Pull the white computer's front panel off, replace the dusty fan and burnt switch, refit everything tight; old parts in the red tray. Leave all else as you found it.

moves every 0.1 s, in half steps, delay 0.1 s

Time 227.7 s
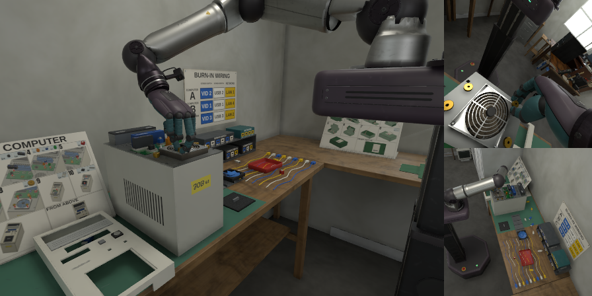C515 R473540394500600500584500445010t516533624i524557626m506558626r490541565l479539559e517449441

R502498498502372500500i498492497m500493497r500500497l501500497
R502498498502354500500r500500497
R502496498502346500500l500500498
R502496498502342498500r500500497l500500498
R502496498502340498500
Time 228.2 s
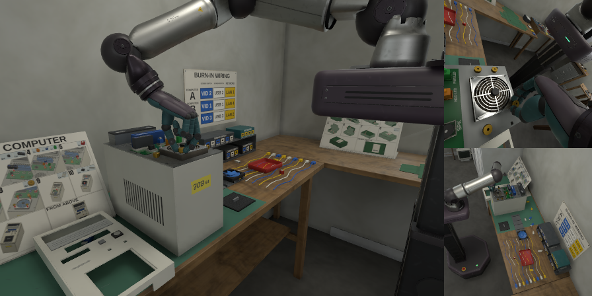C515 R473540394499600500596501530009t516534624i524557625m506558625r490540561l479539555e509447429

R502496498502340498500r500500497l500501498e501460474
R504498499502340498500
R504496499502340500500
R504496499502340500500r499501498l500501499
R504496501502340500500
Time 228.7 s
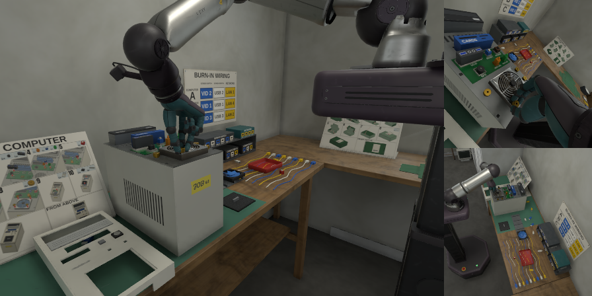C515 R473540394500600500519500598009t516534624i524556625m506558625r491540558l479540553e511437427

R506498501502340498500e563442547
R506498501502340498500r500501499l500501499
R506498501500342500500
R506498501500342500500e605456575
R508498501500342500500
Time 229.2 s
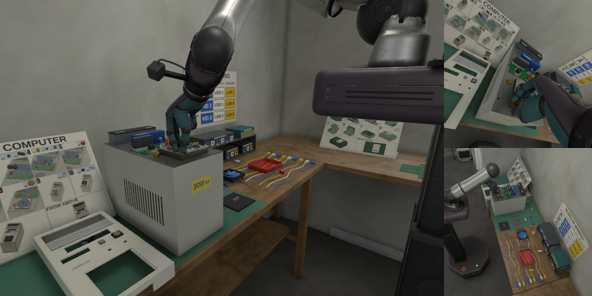C515 R473540393500600500422500563008t516533624i523555625m506557625r490542556l478542551e526427437

R508498501500340500500
R506498503500340502500
R506498503500342502500t499515495i499495498m500495498r500501499
R504496503498344502500
R503496505498346500500
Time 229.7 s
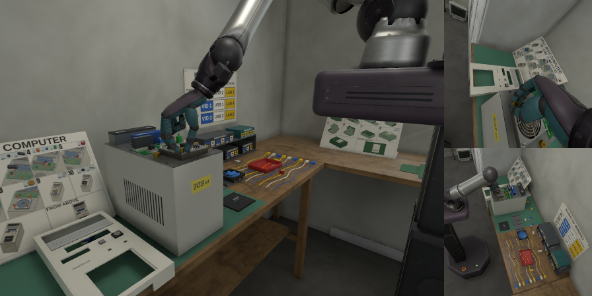C515 R473540393500600501408500462008t516533624i524555625m506557625r490542556l478542551e539419441

R503496505498346500500e456508474
R503498505500346498500
R501498504500344498500
R501498504500342498500
R499498504500342498500
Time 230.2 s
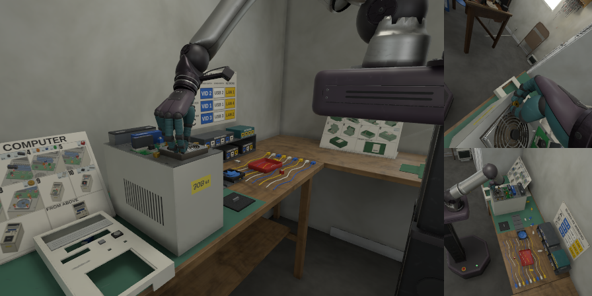C515 R473540393499600500487500401009t516533624i524556625m507557625r490543556l478542551e528423437

R500498502500342498500
R500498502502342498500e414554434
R498498500502342498500
R498496500502346498500
R498496498502360498500
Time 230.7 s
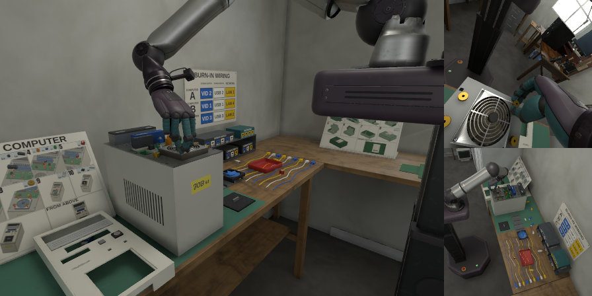C515 R473540394499600500581501442008t515534624i524556625m507558626r490543556l478542551e513433426

R498496498502382498500
R500494498502420498500t499514495m499492496
R500490498
R500484498
R503482496
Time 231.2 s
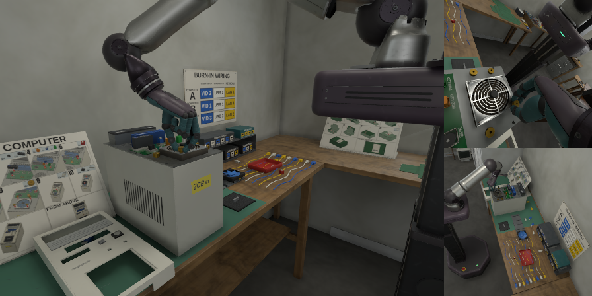C515 R473539394500600500600500502008t514535624i524556625m506559626r490543556l478542551e509433418

R502480498
R504480499t502513496m500491496
R502484500500500500500
hold
hold
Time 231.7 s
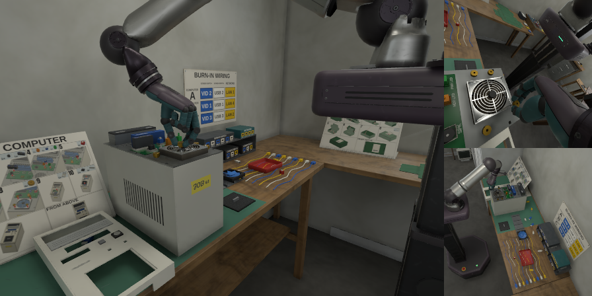C515 R473536394500600500600500503008t514535624i524556625m506559626r490543556l478542551e510432418

hold
hold
R502494500500526500500
R500490500500556500500
R498488500500596500500
R496488499500624502500
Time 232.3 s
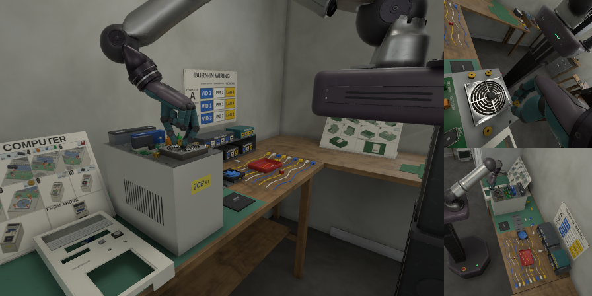C515 R473535393500600501599500487008t514535624i524556625m506559626r490543556l478542551e511431420

R492492499498644502500
R488494498498652502500
R486496498498656500500e566460554
R484496497498658500500e572448543
R484496497498658502500t503513496e574442531
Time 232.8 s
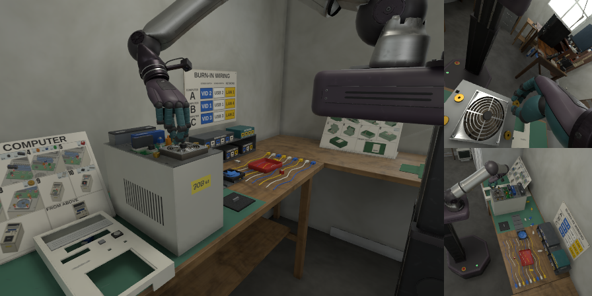C515 R470534393500600501546501411008t514535624i524556625m506559626r490543556l478542551e522425431

R484496497498660502500e574440521
R484498499498660502500e569442510
R486498500500660502500
R489498502500658502500
R493498503500658502500
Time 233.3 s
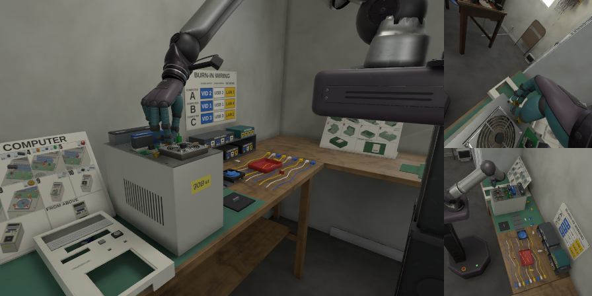C515 R466534392500600500444500417008t517535624i524556625m506558625r490543556l478542551e534414433

R497500504500658502500
R502502502502658500500e482496477
R504504503502658500500
R508506503502654500500
R510512502502636500500t499514495
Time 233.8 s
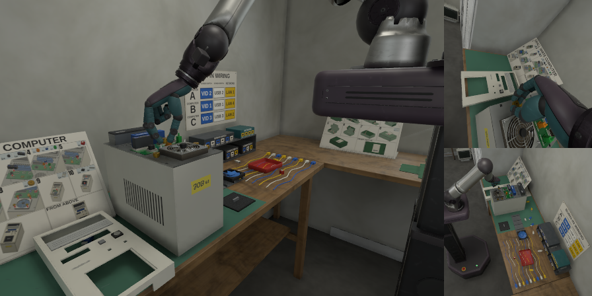C515 R464534392500600499400500509008t517535624i524556625m506558625r490543556l478542551e531413428

R510518500504610501500
R510526500504572499500
R508536499
R506540499
R504540499500506500500
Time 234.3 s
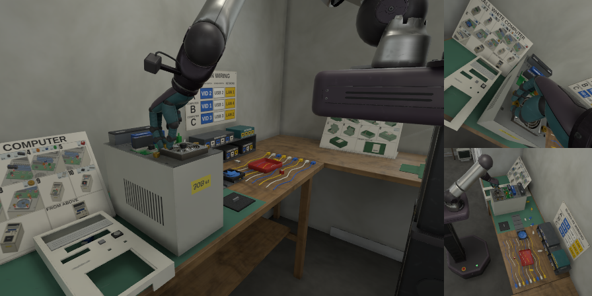C515 R465539392500600500423500564008t516535624i524556625m506558625r490543556l478542551e520419421

R502532500
R502526498
hold
hold
hold
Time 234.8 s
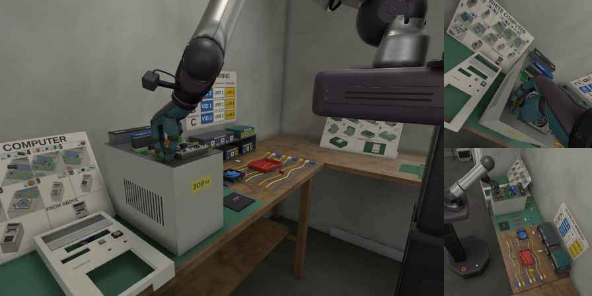C515 R465545392500600500424500565008t516535624i524556625m506558625r490543556l478542551e517423421

hold
Rt500510497i499496499m500493497
Rt500503499i500499500m500498499
Rt500499500i500501500m500501500
R504496501t500497500i500503500m500503500
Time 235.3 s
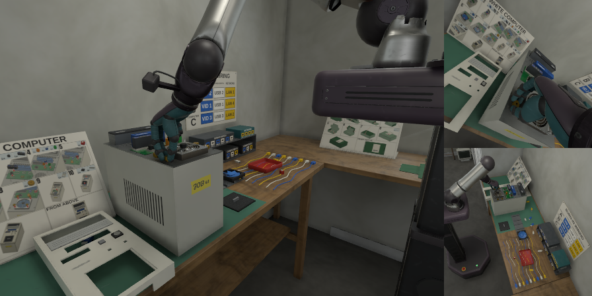C515 R465545392500600500424500565010t516533624i524557625m507559626r490543556l478542551e517423421

R504484501t500496500i500505500m500505500
R504468501t500493500i500511500m500509500r500498504l500498504
R504452501t499495500i500508500m500506500r500499503l500499503e526468502
R506446503t499498500r500498507l501498506
R511454516r500499504l500500503
